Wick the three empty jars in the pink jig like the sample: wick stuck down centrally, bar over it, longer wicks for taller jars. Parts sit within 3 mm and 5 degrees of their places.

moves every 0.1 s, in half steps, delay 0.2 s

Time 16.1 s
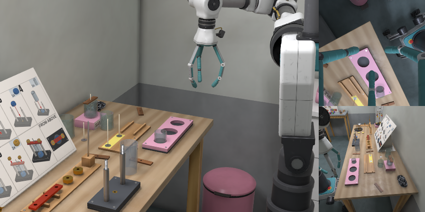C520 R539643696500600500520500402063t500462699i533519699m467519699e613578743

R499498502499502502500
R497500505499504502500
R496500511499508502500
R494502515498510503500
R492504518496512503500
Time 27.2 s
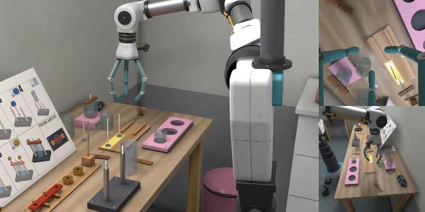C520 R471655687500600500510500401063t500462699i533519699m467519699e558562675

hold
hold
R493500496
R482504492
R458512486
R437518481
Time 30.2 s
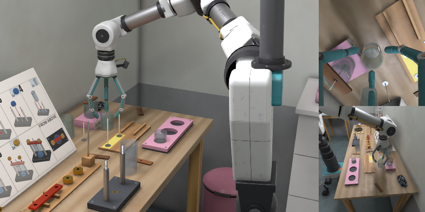C520 R453671683500600500510500401063t500462699i533519699m467519699e535562671

R502500497
Rt500502500i498499500m502499500
Rt500505500i496498500m504498500
hold
Rt500505500i496498500m504498500
Rt500505500i496498500m504498500
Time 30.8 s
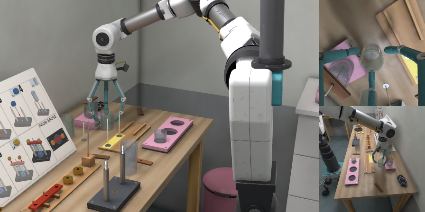C520 R453673683500600500510500401058t500465699i531518699m469518699e534562671

Rt500505500i496498500m504498500
Rt500505500i496498500m504498500
Rt500500501i496498500m504498500
Rt500501500i498499500m502499500
Rt500506498i493496498m507496498
Rt500511497i488493497m512493497
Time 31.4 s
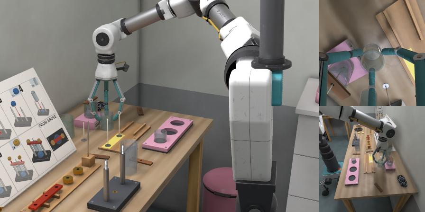C520 R453673683500600500510500401045t500472699i526515699m474515699e534562671

Rt500512497i486492496m514492496
Rt500510497m514491496
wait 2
R504484497
R510470499
R534456501e543496510
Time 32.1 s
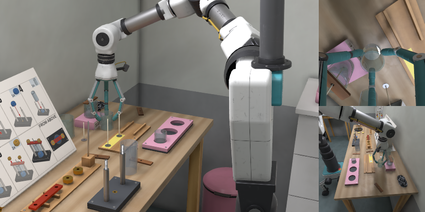C520 R453673683500600500510500401044t500473698i525515699m475515699e535562671

R564452504e574504518
R597460506
R617470508
R623482509
R620488507e634602522
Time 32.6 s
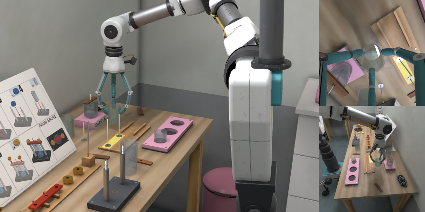C520 R464665685500600500510500401044t500473698i525515699m475515699e552563675

R609490506e630662517
R597492503e607708505
R592492503e581710486
R600492505e569672470
R619490509e577624460
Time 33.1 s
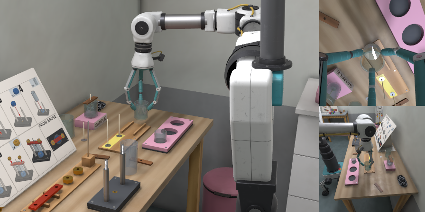C520 R487663686499600499511500401044t500473698i525515699m475515699e579597677

R627492511e586584456
R627496511e591550456
R601504508e578526463
R568514506e555506475
R534514501e530500487
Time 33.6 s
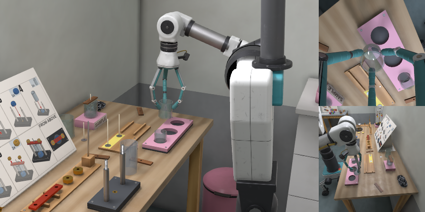C520 R511662689499600500510500401044t500473698i525515699m475515699e596617668

R514510499e512496495
hold
hold
hold
R501496498
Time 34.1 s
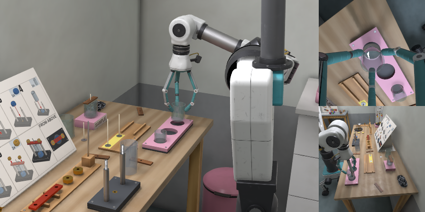C520 R517665689500600500510500401044t500473698i525515699m475515699e600617667

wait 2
R501500498498500499500
R498508499496500500500t500509499i486492496e501492503
R497516501e503486504
R500524500e506486501
R500524500e507490499
R501522498
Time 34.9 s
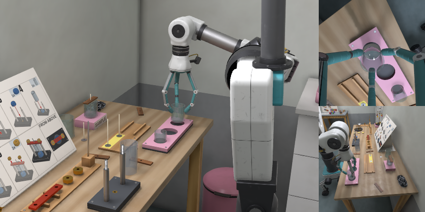C520 R517667690501600498510498401044t500472699i525515699m475514699e600615667

R501516498
hold
hold
R502498497
hold
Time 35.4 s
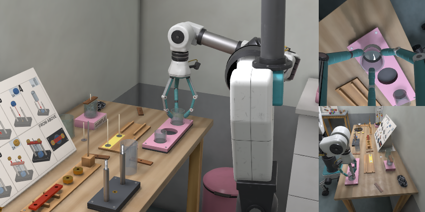C520 R517671690500600498510498401044t500472699i525515699m474515699e601615667

hold
Rt500507498i491495497m511495497
Rt500502499i497498499m503498499
R501498498498500499500t500499500i501500500m499500500
Rt500498500i501501500m499500500
Rt500498500i501501500m498501500
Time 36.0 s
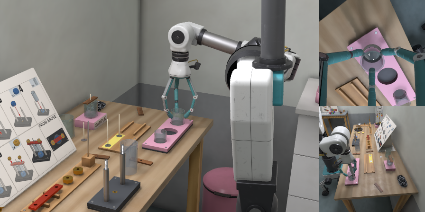C520 R517671690500600498510497401046t500472699i526515699m474515699e601615667

Rt500497500i502501500m498501500
Rt500495500i504502500m496502500
hold
Rt500497500m498501500
hold
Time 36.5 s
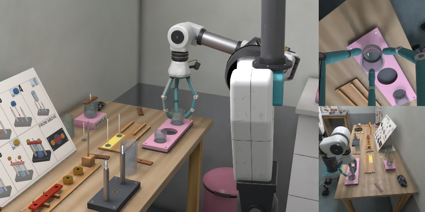C520 R517671690501600497510497401056t500466699i530517699m470517699e601615667

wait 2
R502486497
R500472496
R496450495
R486440492t500496500i503501500m497502500
R458444486502502501500t500492500i506503500m494504500
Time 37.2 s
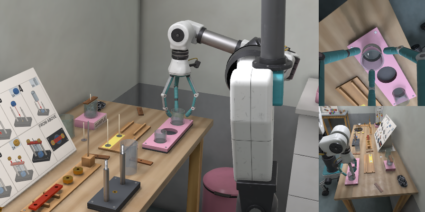C520 R517668689501600497510497401057t500465699i530518699m469518699e600614668

R426460477500506500500
R396476470500508500500
R382486465500508500500
R377490462502508501500
R375492461502508501500
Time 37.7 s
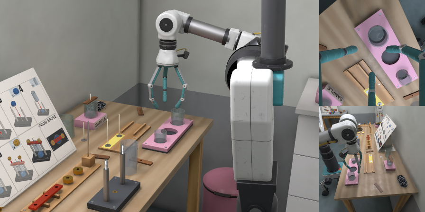C520 R501660685501600497507497400071t500457699i536521699m464521699e587602675

R374492462502508501500
R374494462501508503500e381402509
R376494463501508503500e379422499
R375494461501508503500
R375494461501508503500
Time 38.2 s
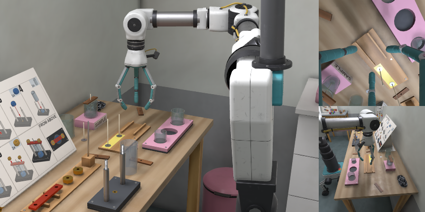C520 R474659678501600498501498400071t500457699i536521699m464521699e562578678

R374494460501506503500
R374494462501506503500e372448463
R375494461501508503500e366452453
R374492462501508503500e368460445
R376492463501508503500e374482444
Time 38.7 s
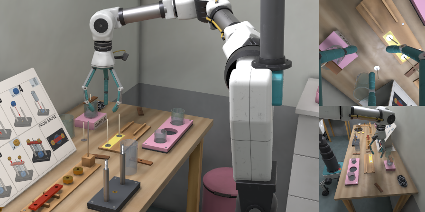C520 R447658670501600499495499400071t500457699i536521699m464521699e533565672

R384496465503508502500e382500444
R397500468503508502500e400514449
R423506473
R452512483
R478510490
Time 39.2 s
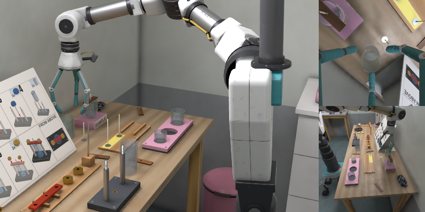C520 R423659663501600500490500401071t500457699i536521699m464521699e509563660

hold
hold
hold
hold
R503506499
R505516498
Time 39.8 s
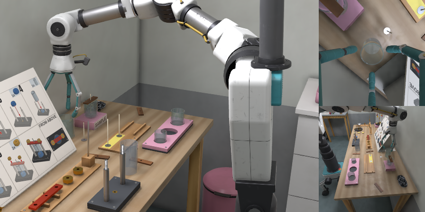C520 R419660662500600500489500401071t500457699i536521699m464521699e507565658

R505528498
R505534498
R503534499
R504528497
R502518497
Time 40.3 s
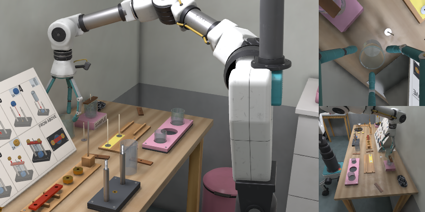C520 R420666662500600500489500401071t500457699i536521699m464521699e506567659

R502506497
hold
Rt500502500i498499500m502498500
Rt500505500i496498500m504497500
hold
Rt500504500i496498500m504498500
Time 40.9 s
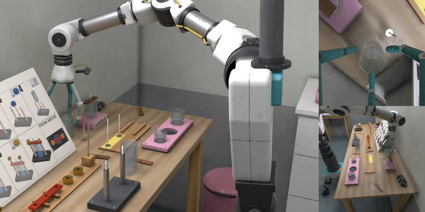C520 R420669662500600500489500401068t500459699i535520699m465520699e506568659

Rt500504500i496498500m504498500
Rt500504500i496498500m504498500
Rt500504500i496498500m504498500
Rt500504500i501500500m504498500
Rt500504500i501500500m500501500
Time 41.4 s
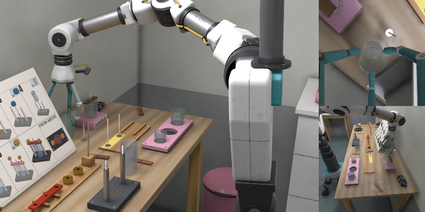C520 R420669662500600500489500401056t500466699i530517699m470517699e506568659

Rt500502500i496498499m504498499
Rt500505499i488494498m509494498
Rt500509498i483491496m515490496
Rt500510497
Ri486492497
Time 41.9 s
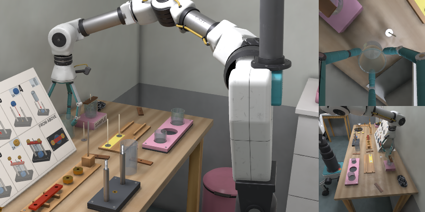C520 R420669662500600500489500401053t500468699i528517699m471516699e506568659

Rt500510498
hold
Rm515492497
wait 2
R502484497
R504468497
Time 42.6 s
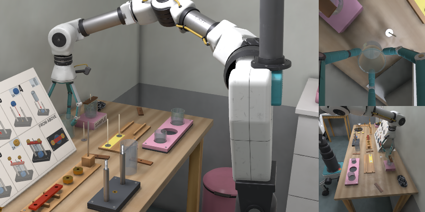C520 R420669662500600500489500401052t500468699i528517699m472516699e506568659

R513440498
R525418500e530474512
R544406499
R565410502
R589422504
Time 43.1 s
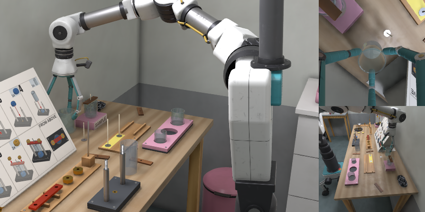C520 R422659663500600500490500401052t500468699i528517699m472516700e511562661

R609436506
R624452507
R631466507e625508547
R634476506e631526545
R636484507e633544542
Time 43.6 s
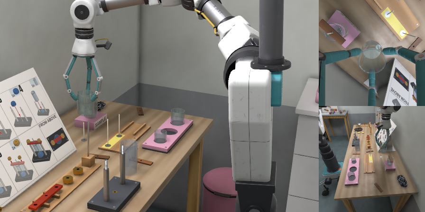C520 R443645664499600500489500401052t500468699i528517699m472516700e535556669

R636488507
R636490507
R636492507499500497500
R637494505
R635502504
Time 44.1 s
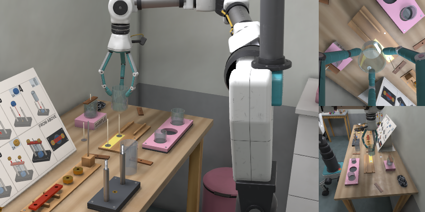C520 R472642667499600500489500401052t500468699i528517699m472516700e564570677

R632514505e594692491
R621532505e580680476
R609550506e577642465
R587568505e578592463
R563578503e573550467
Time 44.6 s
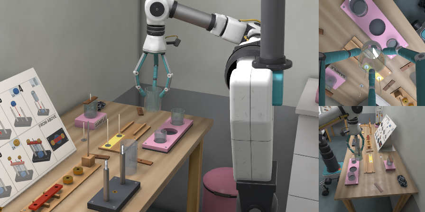C520 R499645668499600500490499401052t500468699i528517699m472516700e584606675

R536568502e551516478
R519552499e535498487
R507528499e519492495
hold
hold
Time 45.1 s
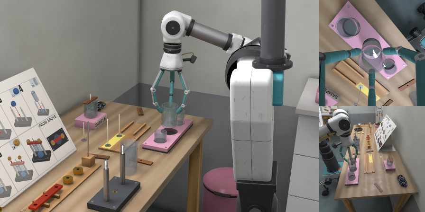C520 R509660669500600500490500401052t500468699i528517699m472516700e595611670

hold
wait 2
R499504497497500501500
R498512499
R500520500
R501524498
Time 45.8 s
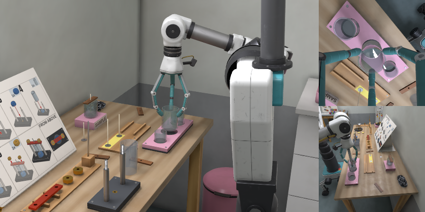C520 R509662669500600499490499401052t500468699i528517699m472516700e595611670

R502524497
R500520496
hold
hold
R501498498
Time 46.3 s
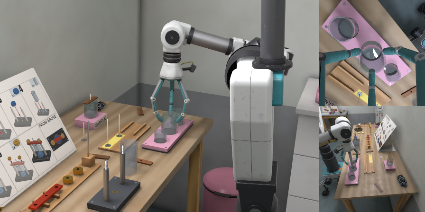C520 R509667669500600498490498401052t500468699i528517699m472516700e596612670

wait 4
R499500497
hold
hold
hold
Rt500505499i493496498m507496498
Rt500501500i500500501m500500501
Rt500499500i501501500m499500500
Rt500498500i501501500m499501500
Rt500498500i501501500m498501500
Rt500497500i502501500m498501500
Rt500496500i504502500m495502500
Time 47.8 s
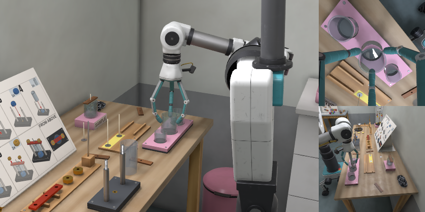C520 R509667669500600498489498401056t500466699i531518700m471517700e596612670

hold
Rt500497501i502501500
hold
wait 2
R501484498
R501470498
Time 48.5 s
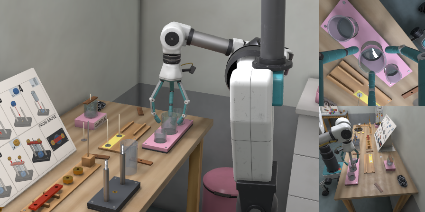C520 R509667669500600498490498401066t500460700i534520700m466520700e596612670

R496450495
R486438488t500503500i498498500m503499500
R457442474t500509500i493496500m508496500
R425454458t500513500i490494500m511494500
R399468446t500513500i489494500m511494500
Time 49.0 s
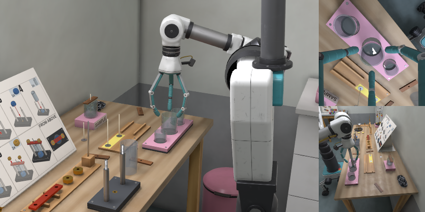C520 R506658668500600498490498401060t500464700i532518700m468518700e592608672

R387476440t500513500i489494500m511493500
R385482436t500513500i489494500m511494500
R384484433t500506500i490494500m505497500e381380509
R383484435501500503500t500505500i495497500m505497500
R383484435t500503499i498498499m504498499
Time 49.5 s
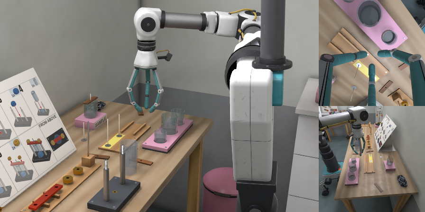C520 R483653656501600499490499401021t500484700i515509700m485509700e569581678

R390486439501500503500t500509497i493496497m510494497
R400492445t500500499i499500500m501499500
R426500457t500498501
R452508471e449490488
R478508486e477504496
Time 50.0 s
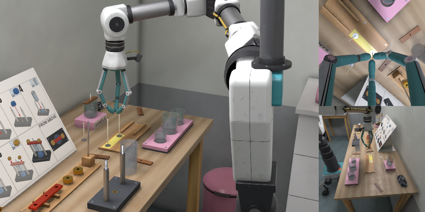C520 R460652644501600500490500401012t500487699i511506699m489506699e543564674

R494504494e493508501
Re501508503
hold
hold
hold
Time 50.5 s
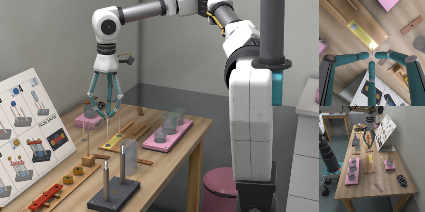C520 R457653643500600500489500401014t500486700i511507699m488507700e539564673

R504506497
R504514497
R505522498
R503526499
R503526499
R501524498
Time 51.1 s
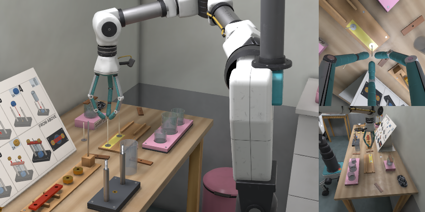C520 R458656643500600499489499401014t500486700i511507699m488507700e539565673

hold
hold
R502498497
Rt500503500i498498500m503499500
R502498497t500505500i496497500m505497500
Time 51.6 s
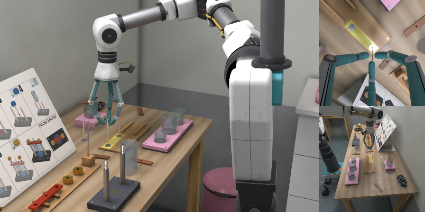C520 R458660643500600499489499401014t500486700i511507699m488507700e539566673

Rt500505500
Rt500505500i496498500m505497500
Rt500505500i496498500m505497500
Rt500505500i496498500m505497500
Rt500501500i499500500m501500500
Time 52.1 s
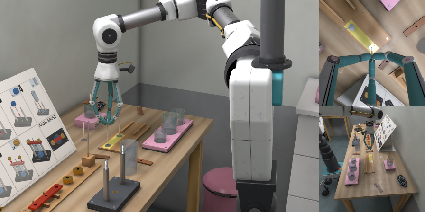C520 R458660643500600499489499401001t500494700i507504700m494503700e539566673

Rt500504498i494497497m506496497
hold
Rt500506498i493496497m508496497
Ri494496498
hold
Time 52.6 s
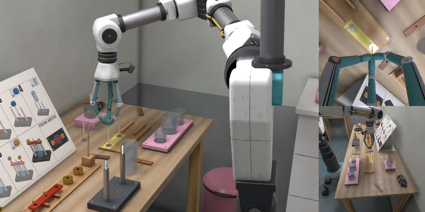C520 R458660643500600499489499401000t500495699i506503699m495502700e539566673

hold
R503486499
R508472502
R528454511
R552444522
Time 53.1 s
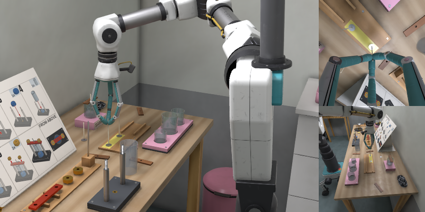C520 R458658643500600499489499401000t500496699i507504700m495503700e539565674

R580446537e598534522
R599452548e615556523
R610458554
R611460555
R612460553
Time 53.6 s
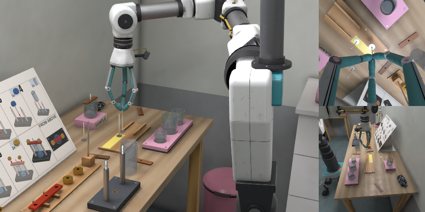C520 R474648651499600499489499401000t500496699i507504700m495503700e560573678

R612460553
R612460553
R610464554e579606482
R597476547t500504498i492497497m507498497
R583494539e558564477
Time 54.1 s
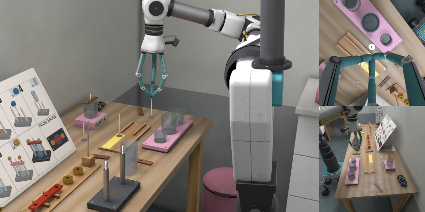C520 R497640663499600499490499401000t500496699i507504700m495503700e581596677

R555526524e546548480
R530556512e537536482
R511578504e532532483
R503586499
R502572497
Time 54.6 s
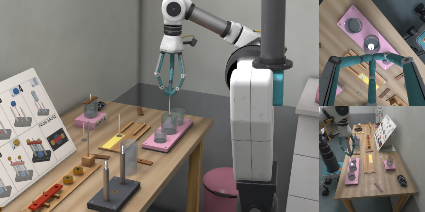C520 R508647669500600499490499401000t500496699i506504700m495504700e591607673

R502552497
R502526497
R501510498t500503499i493496497
hold
hold
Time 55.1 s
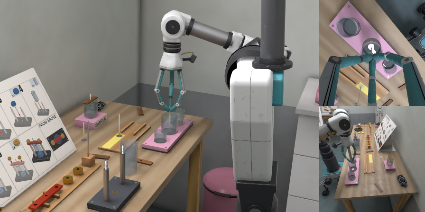C520 R509658669500600499490499401000t500496699i506504700m495504700e594610671

hold
R503500499496500503500
R502502501491500504500
R502504501
R502504501494500503500
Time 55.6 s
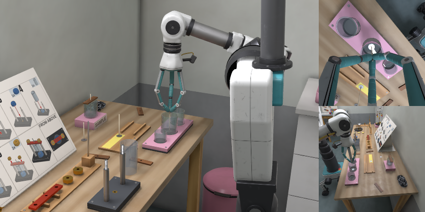C520 R509658669499600497490497401000t500495699i506504700m496504700e595611671

R500506500497500501500
R501504498
R501504498
R501504498
R501504498
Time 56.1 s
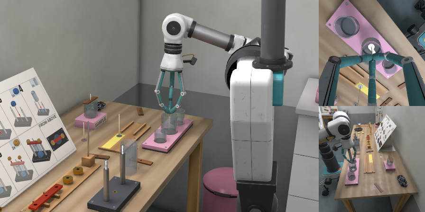C520 R509660670498600494490494401000t500495699i506504699m496504700e595612670

hold
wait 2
R501498498
R501494498
R501492498
R502490497
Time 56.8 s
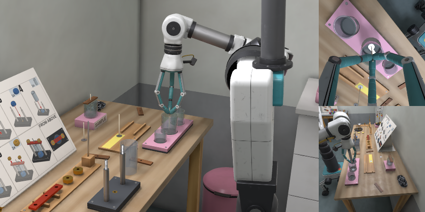C520 R509660670498600494490494401000t500495699i506504699m496504699e595612670

R502490497
hold
hold
hold
Ri492496497m506496498
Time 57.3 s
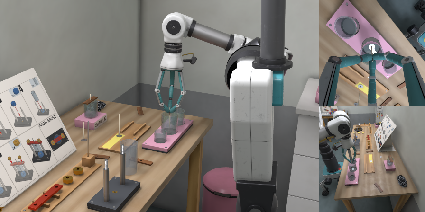C520 R509659670498600494490494401000t500495699i506504699m496504699e595612670

hold
hold
R502494497
hold
hold
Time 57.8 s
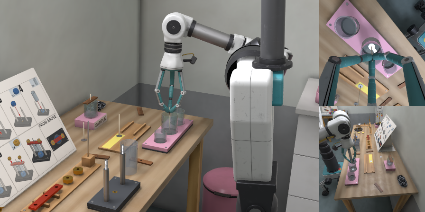C520 R509659670498600494490494401000t500495699i506504699m495503700e595612670

hold
R501498498
R501502498
R500506500t500503499i494497498m505498498
Rt500501500i498499500m502499500
